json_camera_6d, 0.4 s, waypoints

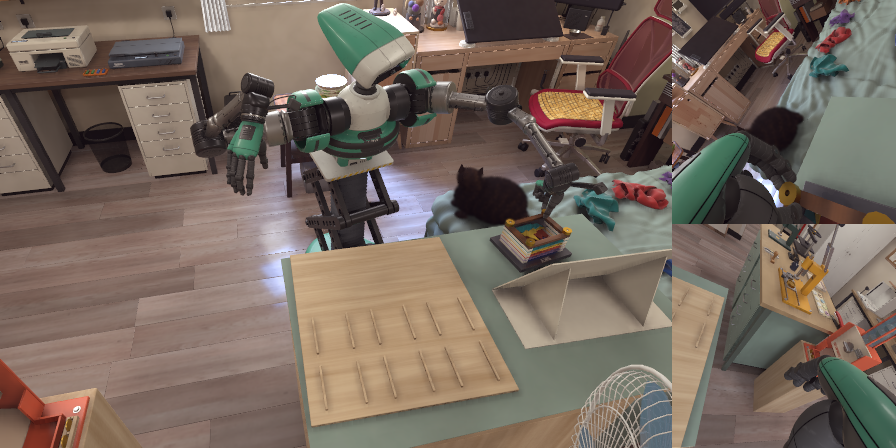R -204 -119 1069, 0 75 66, -27 64 -72, 96, tips 15 -12 123, 21 106 124, 4 106 125, -13 107 122, -28 104 102. L 653 -41 1294, 1 75 66, -41 60 -68, 20, tips 15 -28 125, 24 -63 126, 6 -63 126, -10 -41 66, -21 -39 59. Base. Camera 925, 0 -75 -66
{"right": {"position": [-0.204, -0.119, 1.069], "rotation": [0.964, 0.175, -0.202, -0.267, 0.638, -0.722], "gripper": 0.096, "thumb": [0.015, -0.012, 0.123], "index": [0.021, 0.106, 0.124], "middle": [0.004, 0.106, 0.125], "ring": [-0.013, 0.107, 0.122], "little": [-0.028, 0.104, 0.102]}, "left": {"position": [0.653, -0.041, 1.294], "rotation": [0.910, 0.268, -0.315, -0.414, 0.602, -0.683], "gripper": 0.020, "thumb": [0.015, -0.028, 0.125], "index": [0.024, -0.063, 0.126], "middle": [0.006, -0.063, 0.126], "ring": [-0.010, -0.041, 0.066], "little": [-0.021, -0.039, 0.059]}, "base": [0.000, 0.000, 0.000]}

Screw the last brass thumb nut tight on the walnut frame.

{"right": {"position": [-0.204, -0.119, 1.069], "rotation": [0.964, 0.175, -0.202, -0.267, 0.638, -0.722], "gripper": 0.096, "thumb": [0.015, -0.012, 0.123], "index": [0.021, 0.106, 0.124], "middle": [0.004, 0.106, 0.125], "ring": [-0.013, 0.107, 0.122], "little": [-0.028, 0.104, 0.102]}, "left": {"position": [0.652, -0.040, 1.296], "rotation": [0.224, 0.645, -0.731, -0.975, 0.152, -0.164], "gripper": 0.002, "thumb": [0.016, -0.043, 0.121], "index": [0.023, -0.057, 0.124], "middle": [0.006, -0.059, 0.123], "ring": [-0.010, -0.041, 0.062], "little": [-0.021, -0.039, 0.056]}, "base": [0.000, 0.000, 0.000]}
